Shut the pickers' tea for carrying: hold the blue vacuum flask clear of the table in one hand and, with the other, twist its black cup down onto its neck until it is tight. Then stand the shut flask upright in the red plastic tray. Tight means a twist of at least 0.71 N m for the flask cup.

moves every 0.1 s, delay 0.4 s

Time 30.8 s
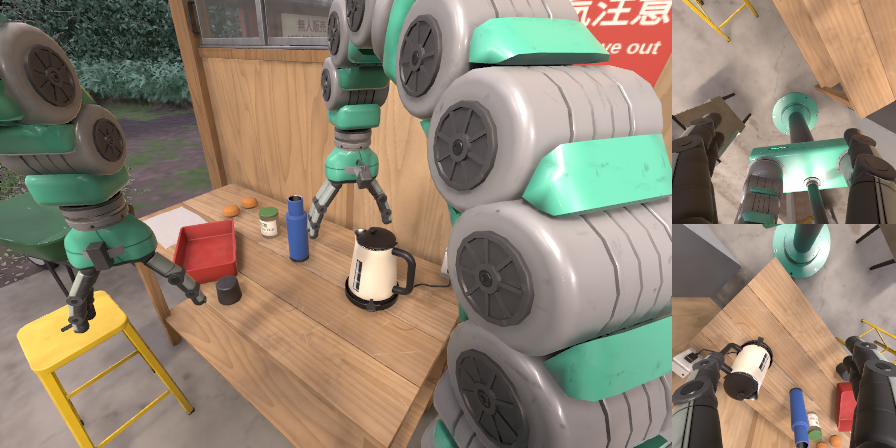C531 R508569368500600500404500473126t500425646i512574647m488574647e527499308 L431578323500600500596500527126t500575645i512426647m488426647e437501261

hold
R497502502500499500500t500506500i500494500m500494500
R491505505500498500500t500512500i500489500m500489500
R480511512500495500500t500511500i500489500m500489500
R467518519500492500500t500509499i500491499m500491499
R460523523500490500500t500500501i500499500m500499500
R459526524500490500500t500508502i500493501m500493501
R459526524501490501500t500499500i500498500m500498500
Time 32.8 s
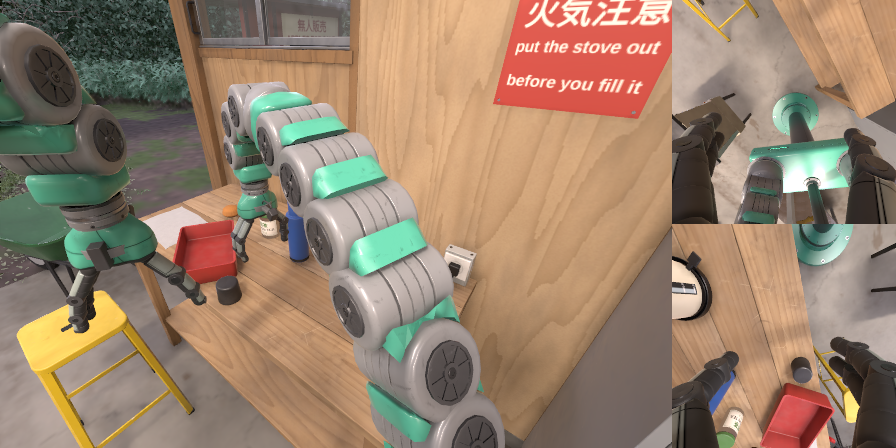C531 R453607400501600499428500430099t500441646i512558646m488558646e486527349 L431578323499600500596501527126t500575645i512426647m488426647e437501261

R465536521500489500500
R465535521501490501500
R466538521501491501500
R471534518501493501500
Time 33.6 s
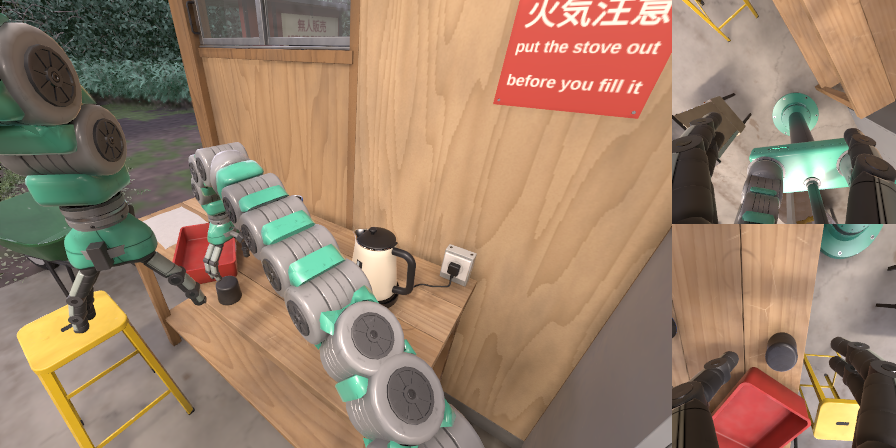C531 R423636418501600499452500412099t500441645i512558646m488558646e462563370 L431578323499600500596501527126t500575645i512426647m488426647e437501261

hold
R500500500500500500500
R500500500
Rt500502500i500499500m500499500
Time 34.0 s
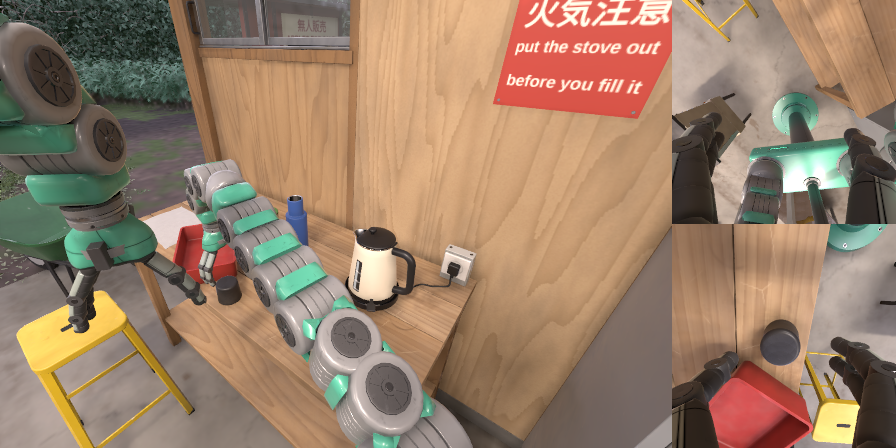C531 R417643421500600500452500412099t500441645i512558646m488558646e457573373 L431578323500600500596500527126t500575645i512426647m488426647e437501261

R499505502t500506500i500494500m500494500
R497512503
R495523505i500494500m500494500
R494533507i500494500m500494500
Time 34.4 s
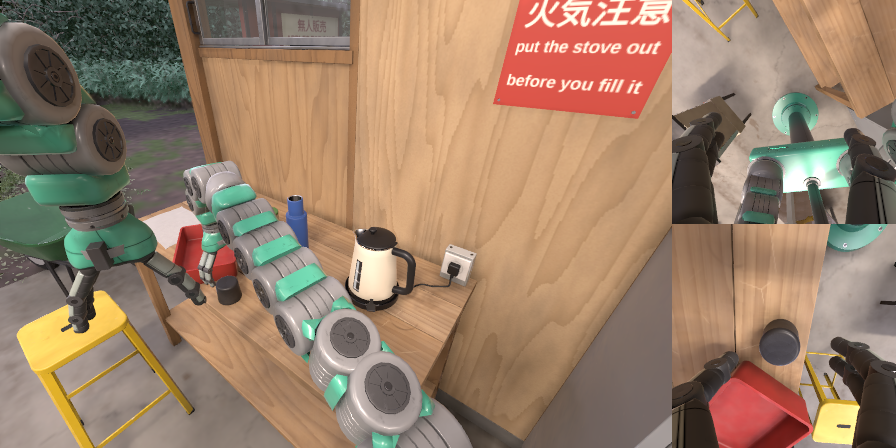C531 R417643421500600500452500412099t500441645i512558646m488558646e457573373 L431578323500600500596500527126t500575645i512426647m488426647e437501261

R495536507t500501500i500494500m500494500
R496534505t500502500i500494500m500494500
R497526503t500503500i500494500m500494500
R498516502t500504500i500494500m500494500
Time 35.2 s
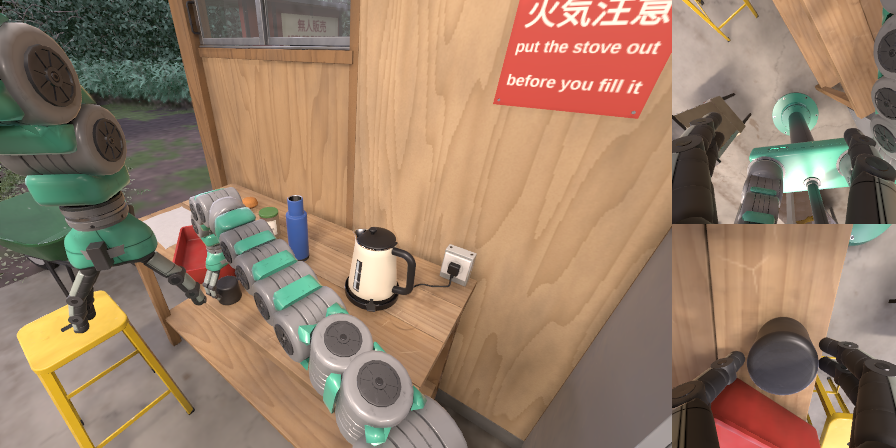C531 R414664425500600500452500412077t500449645i512544646m488544646e455588377 L431578323500600500596500527126t500575645i512426647m488426647e437501261

Rt500499500i500495500m500495500
Rt500501500i500499500m500499500
Rt500512499i500493499m500493499
Rt500523497i500487498m500487498
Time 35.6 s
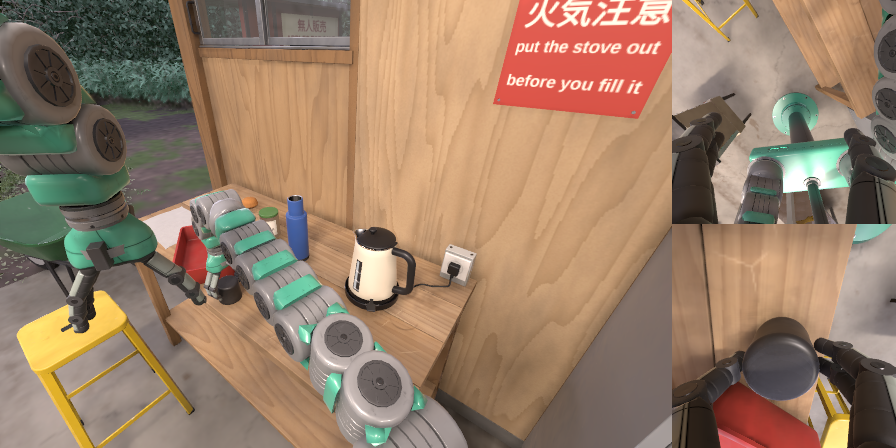C531 R414664425500600500452500412069t500453645i512539646m488539646e455588377 L431578323500600500596500527126t500575645i512426647m488426647e437501261

Rt500527496i500482497m500482497
Ri500481497
Rt500527495i500479496m500479496
hold
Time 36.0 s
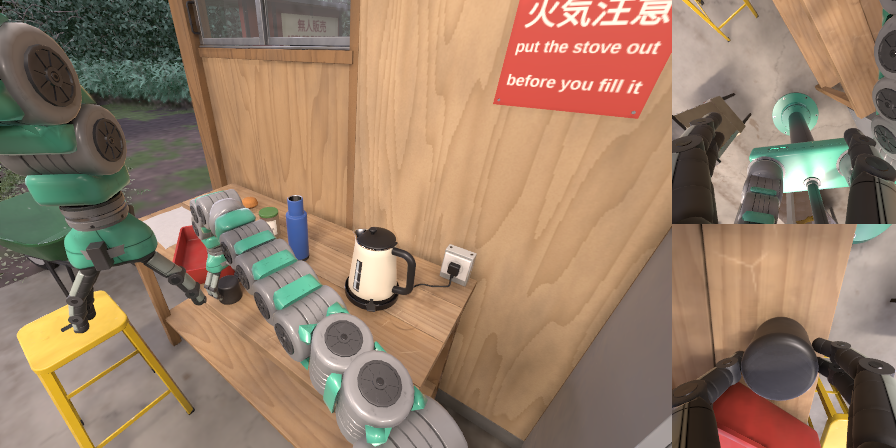C531 R414664425500600500452500412066t500455645i512538646m488537646e455588377 L431578323500600500596500527126t500575645i512426647m488426647e437501261

hold
R501495499
R502488498
R507476493500498500500
R512463488500494500500
R516453485500491500500 L500503502501500500500
R519451483499490500500 L501510505503501500500
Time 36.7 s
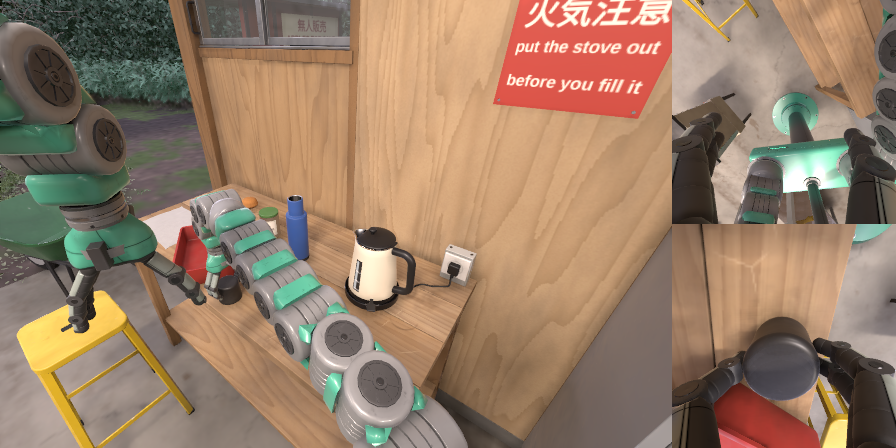C531 R414663424500600500452500412065t500456645i512538646m488537646e455586376 L431578323500600500596500527126t500575645i512426647m488426647e437501261

R520451481500489500500 L502522512507502500500
R521453480500489499500 L503535520511503500500
R522452480499489499500 L503543526515504500500
R523453480499490499500 L504545528517504500500
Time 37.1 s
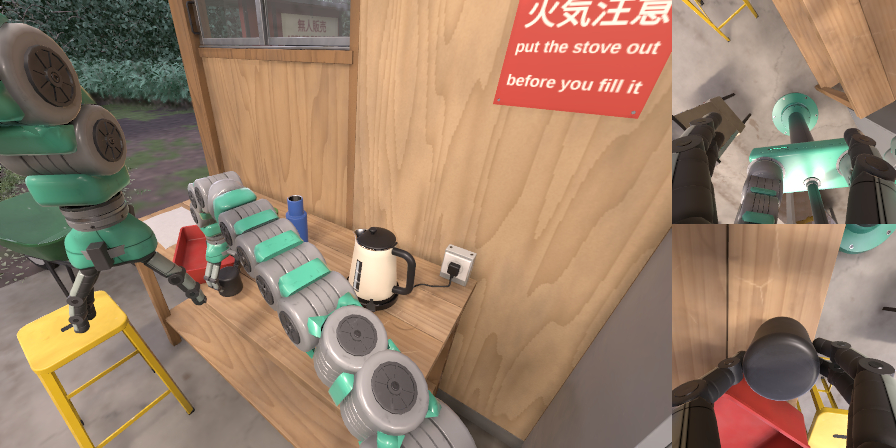C531 R420646419499600500461500408065t500456645i512538646m488537646e461565370 L431579324500600501596500527126t500575645i512426647m488426647e436501261

R523454481499490500500 L504543531518504500500
R523454480499489500500 L505542533518504500500
R525455481499489499500 L506541535518505500500
R526454481500489499500 L506539536519505501500
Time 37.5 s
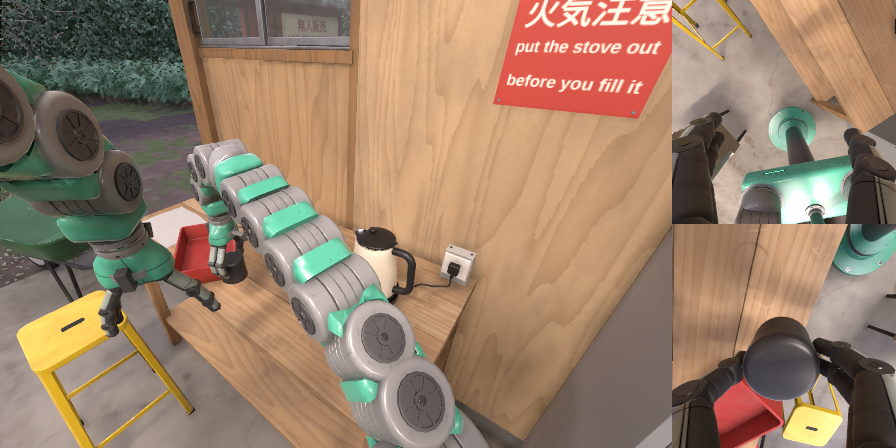C531 R430626411500600500476500403065t500456645i512538646m488537646e470546360 L432594334500598518598496521126t500575645i512426647m488426647e436507262

R527454482499488499500 L507536539520504501500
R528454483499487499500 L508535540520504500500
R528460487499486500500 L508532543520505500500
R526467490499485500500 L508531543520505500500
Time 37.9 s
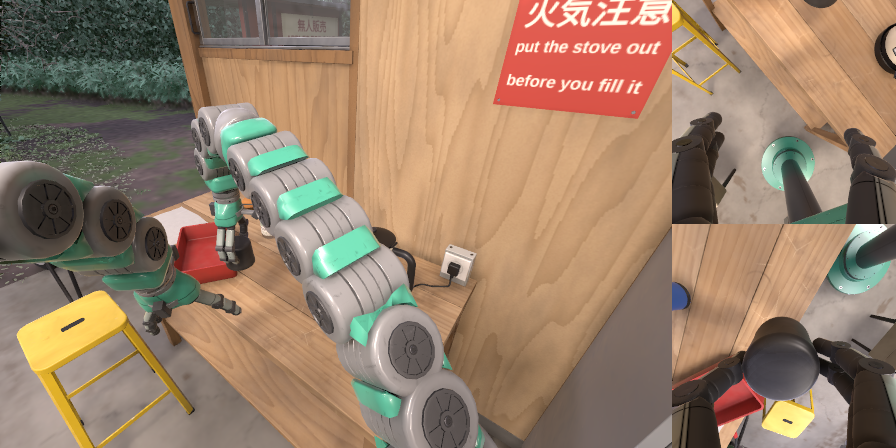C531 R440607402500600500492500400065t500456645i512538646m488537646e479530350 L434612350503591541599491513126t500575645i512426647m488426647e434516269

R521478496499489499500 L509527545520505500500
R515489503500495499500 L510525547520505500500e489540542
R510496505 L511522548520505500500e492542543
L512519549520505500500
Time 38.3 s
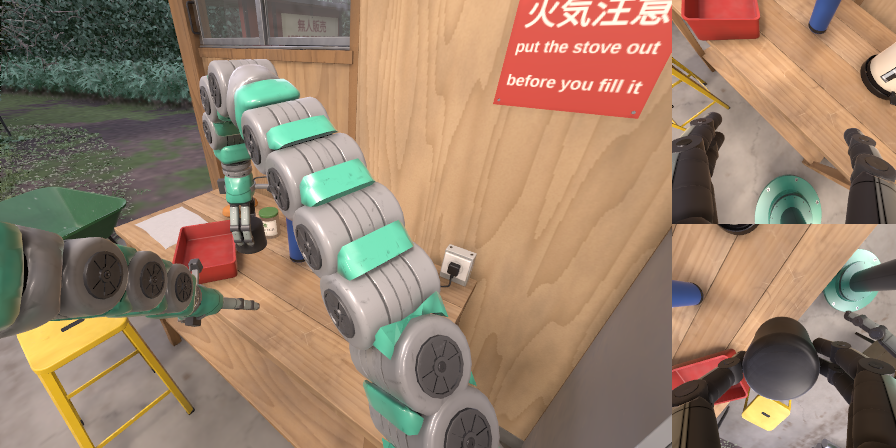C531 R452589395499600500511501401065t500456645i512538646m488537646e489519343 L438626368506577563599489504126t500575645i512426647m488426647e429529282

L512515551520505500500
L512513551519505500500
R500499500499500500500 L512511551519504500500e499547543
L512507552519504500500e504546542
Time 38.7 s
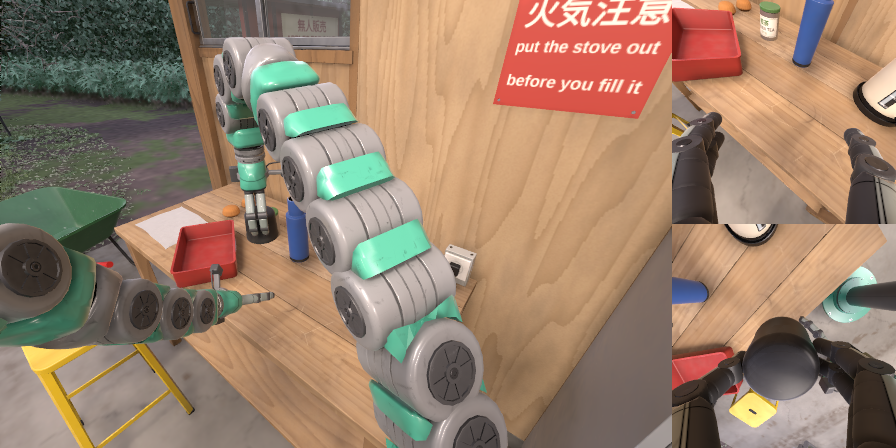C531 R458584396500600500519500402065t500456645i512538646m488537646e491518343 L442636389512557581599490493126t500575645i512426647m488426647e425546300

L513504553519505500500e507545541
L513502553519505500500
L514498552518504500500
L514496553517504500500
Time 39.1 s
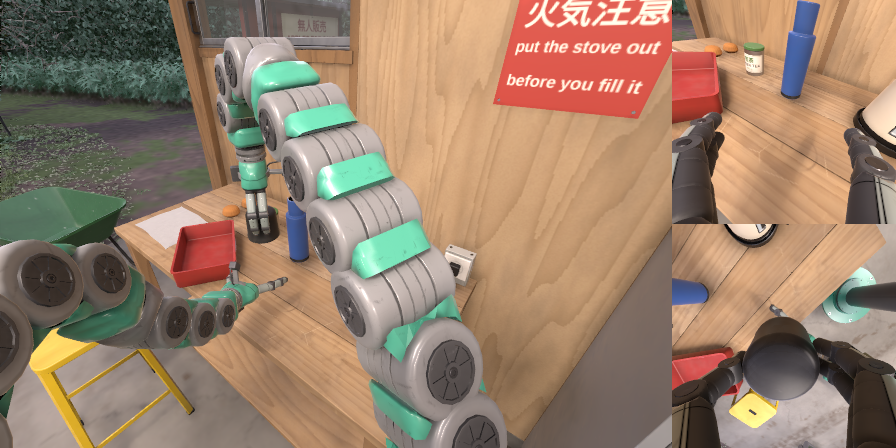C531 R458584396500600500519500402065t500456645i512538646m488537646e491518343 L448640412518534592598493484126t500575645i512426647m488426647e424564318

L513496548514503500500
L511495538508501500500
L508494528
L506497518
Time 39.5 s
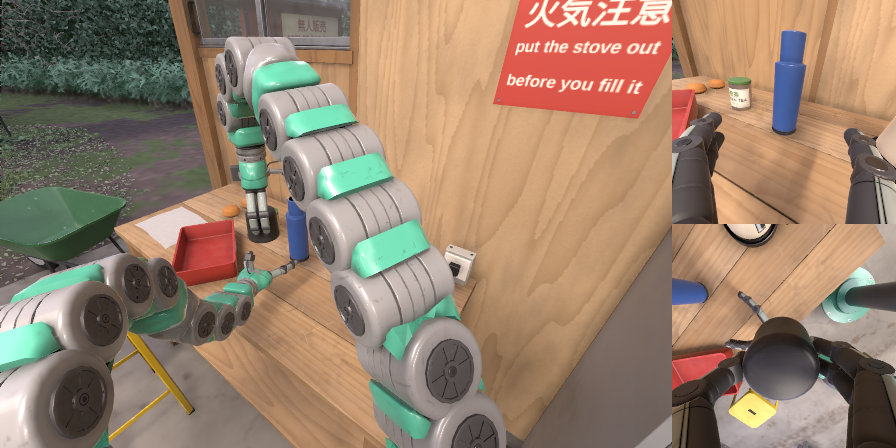C531 R458584396500600500519500402065t500456645i512538646m488537646e491518343 L454639434524510596597498476126t500575645i512426647m488426647e429582335

L503498510
hold
hold
hold
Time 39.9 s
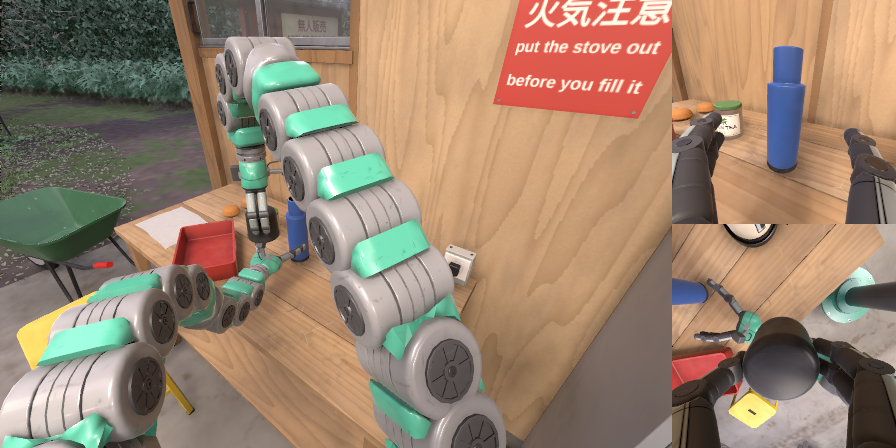C531 R458584396500600500519500402065t500456645i512538646m488537646e491518343 L457637449527500596596500473126t500575645i512426647m488426647e433588341

L502505506t500494500i500506500m500506500
L505510514t500489500i500511500m500511500
L508513526t500488500i500512500m500512500
L510512536t500490500i500511500m500511500
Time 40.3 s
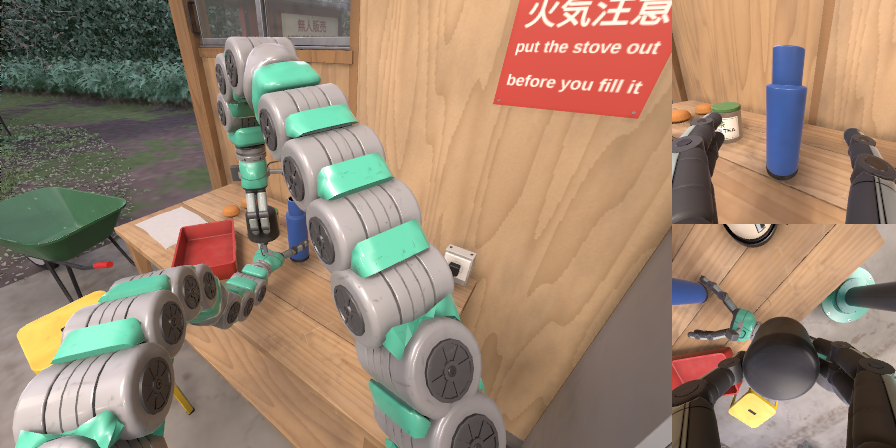C531 R458584396500600500519500402065t500456645i512538646m488537646e491518343 L458636451526500596596500474126t500575645i512426647m488426647e434589342

L511511541500500500500t500493500i500511500m500511500
L512506542t500495500i500511500m500511500
L511504539t500495500i500511500m500511500
L509501536t500494500i500511500m500511500
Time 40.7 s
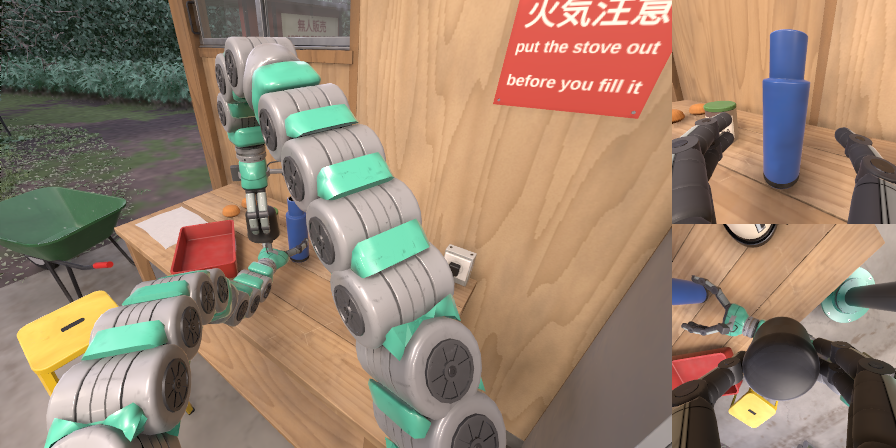C531 R458584396500600500519500402065t500456645i512538646m488537646e491518343 L461641462527500596596500473106t500562646i512439647m488439647e439597349

L509500533t500492500i500511500m500511500
L507502529t500492500i500511500m500511500
L506499521t500491500i500512500m500512500
L503501513t500491500i500512500m500512500
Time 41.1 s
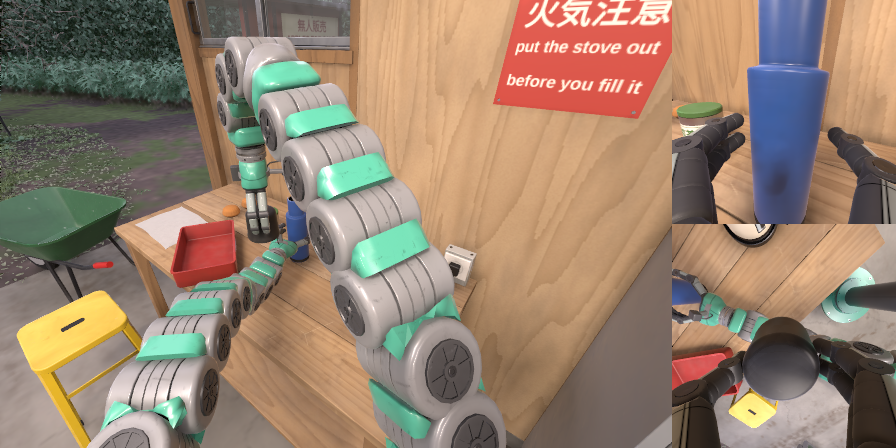C531 R458584396500600500519500402065t500456645i512538646m488537646e491518343 L466642479527500596596500473086t500555646i512452647m488452647e445611357

L501500507t500491500i500512500m500512500
Lt500491500i500513500m500513500
L500498501t500489500i500513500m500513500
Lt500488500i500513500m500500499
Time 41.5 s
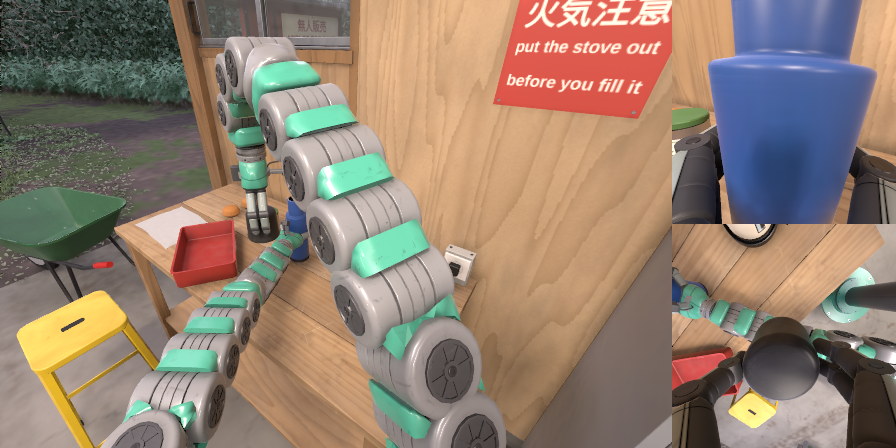C531 R458584396500600500519500402065t500456645i512538646m488537646e491518343 L469642488527500596596500473062t500545646i512466647m488466647e446622361

Lt500494499i500501499m500500499
R500500500 Lt500493498i500505498m500508498
Lt500486495i500512495m500516496
Lt500480493i500518493m500518494
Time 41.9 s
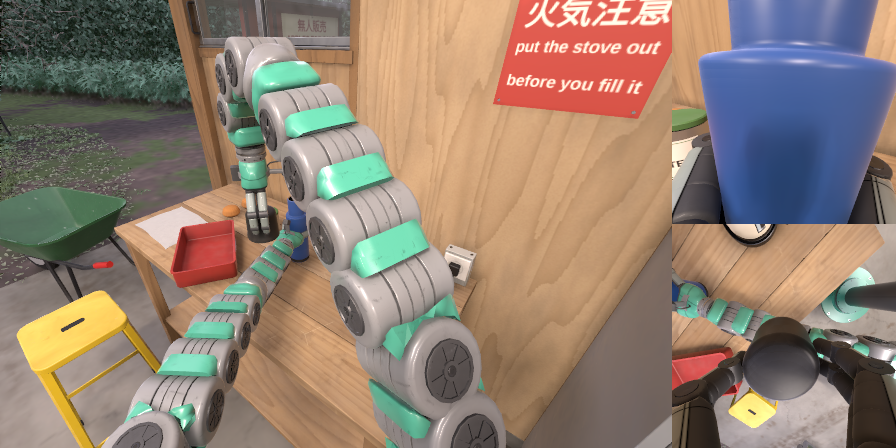C531 R458584396500600500519500402065t500456645i512538646m488537646e491518343 L469643489527500596596500473037t500533646i512480647m488478647e445624362

Lm500512495
Lt500481494i500513496m500511497
Lt500482495i500510498m500509499
hold
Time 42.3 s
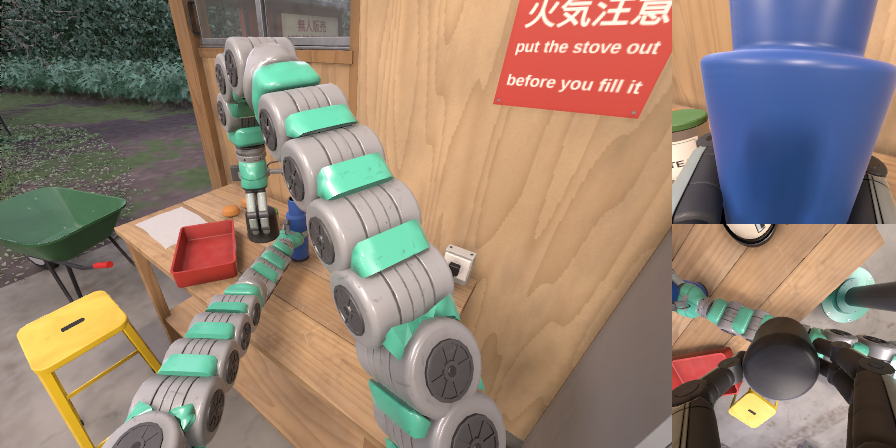C531 R458584396500600500519500402065t500456645i512538646m488537646e491518343 L469643489527500596596500473023t500526643i512487644m488486644e445624362

L500497499
L500493497
L500488492
L501486483
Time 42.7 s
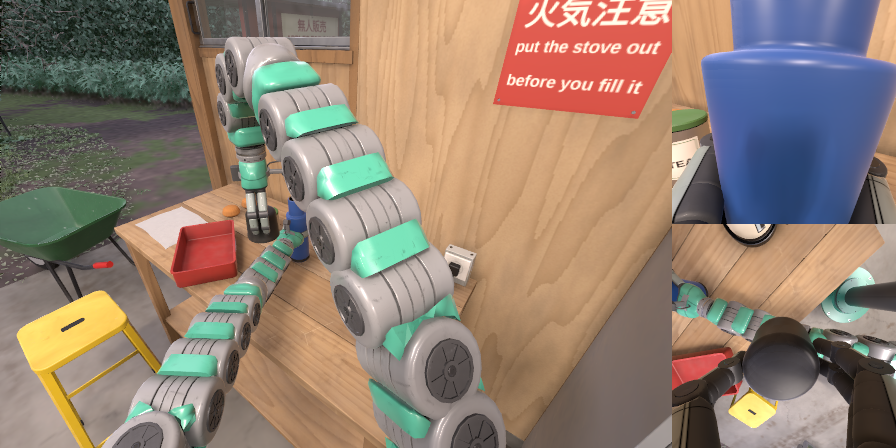C531 R458584396500600500519500402065t500456645i512538646m488537646e491518343 L469643489527500596596500473020t500526643i512489643m488488643e445624362

L501488476
L501486468
L501490463m500510497
L502492459
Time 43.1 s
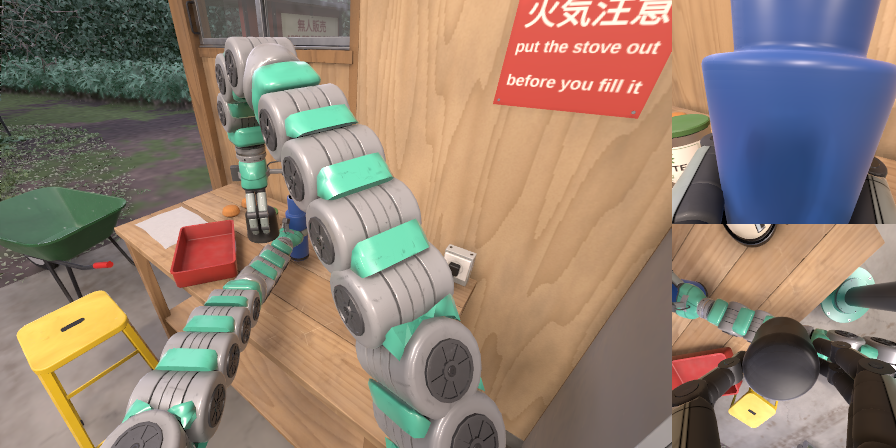C531 R458584396500600499519499402065t500456645i512538646m488537646e491518343 L469640485527499596596500473021t500526643i512489643m488487644e447615360

L501492458
L502494457
R500500500501500500500 L502496458
L501496458e489477477
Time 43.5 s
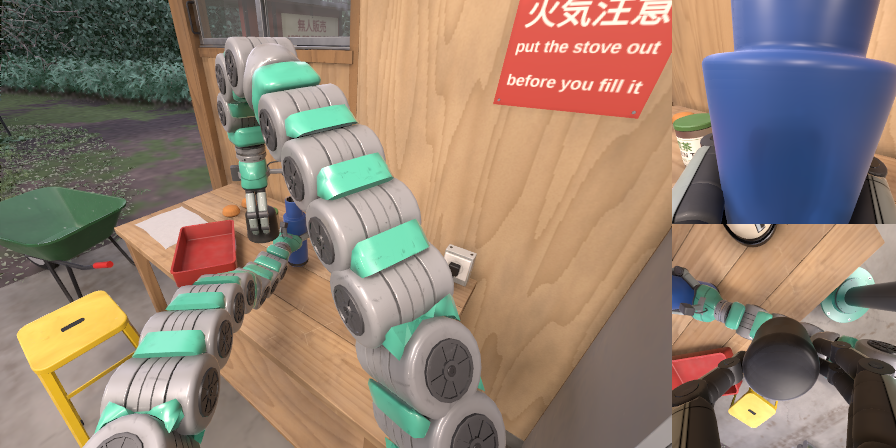C531 R458584396500600499519499402065t500456645i512538646m488537646e491518343 L469635469526499597597500474021t500526643i512489643m488488644e447598351

L500498458
L502496458
L501498458
L502497458i500509498
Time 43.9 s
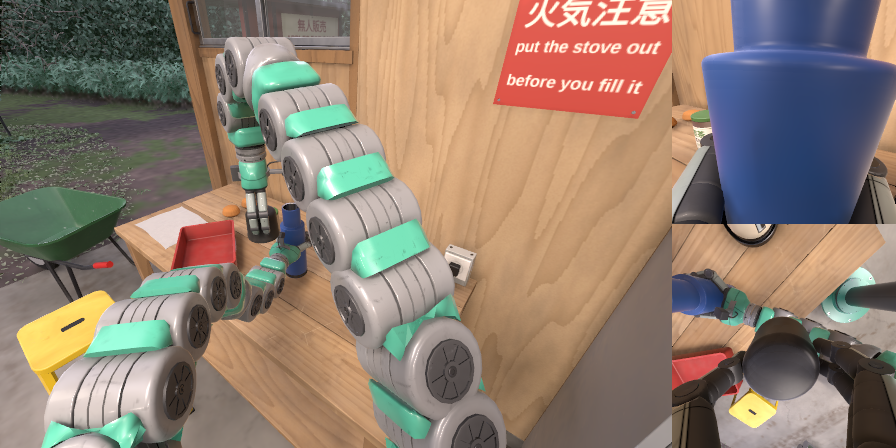C531 R458584396500600500519500402065t500456645i512538646m488537646e491518343 L470633453526499597597500474021t500526643i512489643m488488643e445588344

L502500457
L501497458
L501499459
L501500462
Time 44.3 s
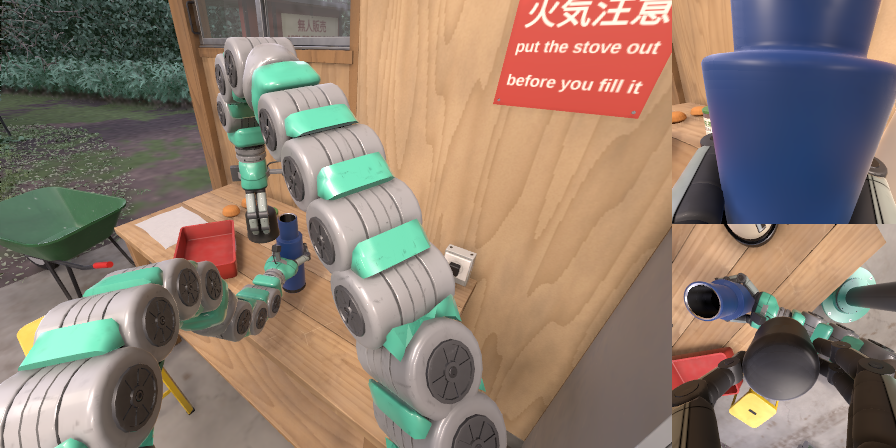C531 R458584396500600500519500402065t500456645i512538646m488537646e491518343 L470632432526499597597500474021t500526643i512489643m488488643e440579332

L500499469
L500499479
L500501487
L500502494
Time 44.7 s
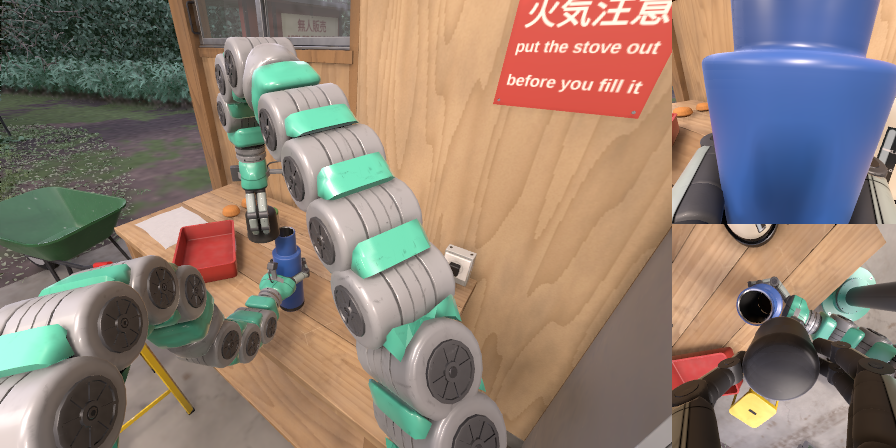C531 R458584396500600500519500402065t500456645i512538646m488537646e491518343 L471631416526499597597500474021t500526643i512488644m488488643e438576325

hold
L500499500
hold
R502500500
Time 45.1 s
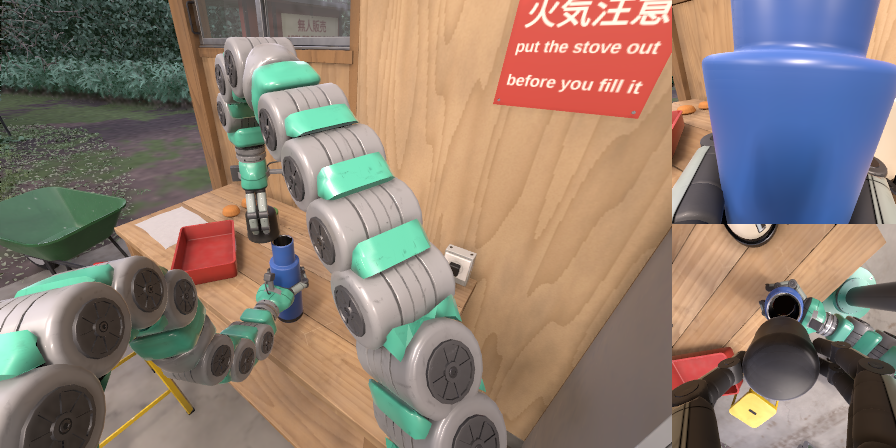C531 R458584396500600500519500402065t500456645i512538646m488537646e491518343 L471631408526499596596500474021t500526643i512488644m488488643e437574320

R509501500500499500500 L500499500498500500500
R516503501500498500500
R520504501500497500500
R519505501500497500500
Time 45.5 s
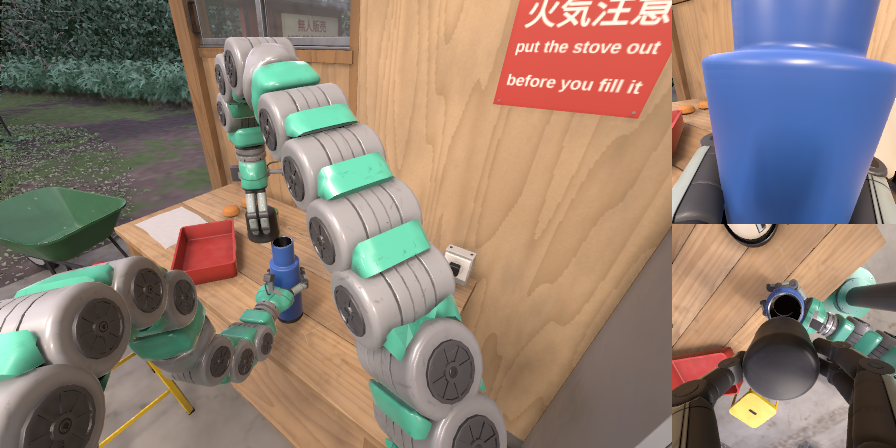C531 R458584396500600500519500402065t500456645i512538646m488537646e491518343 L471631407527499596596500473021t500526643i512488644m488488643e437574320

R514505500500497500500
R509507500
R505509500500498500500
R502511500500497500500
